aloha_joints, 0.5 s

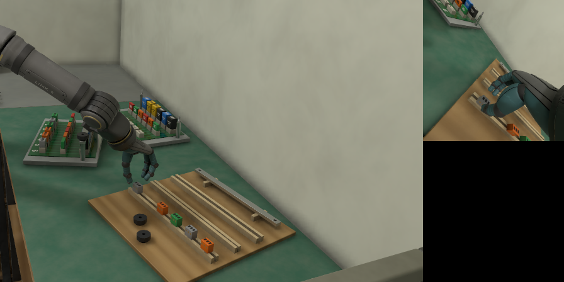R joints 59 45 29 83 16 34 -66, 530 -261 63, 0 0 -100, 98 22 0, 29, tips 12 19 105, 20 60 105, 5 60 105. Torso joints 503. Base. Camera 196 -1181 590, 45 80 -39, 89 -45 11
[1.033, 0.789, 0.513, 1.444, 0.281, 0.595, -1.151, 0.36, 0.012, 0.019, 0.105, 0.020, 0.060, 0.105, 0.005, 0.060, 0.105, 0.503, 0.000, 0.000, 0.000]

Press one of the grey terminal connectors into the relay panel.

[1.035, 0.837, 0.516, 1.438, 0.277, 0.566, -1.182, 0.36, 0.012, 0.019, 0.105, 0.019, 0.060, 0.105, 0.005, 0.060, 0.105, 0.503, 0.000, 0.000, 0.000]
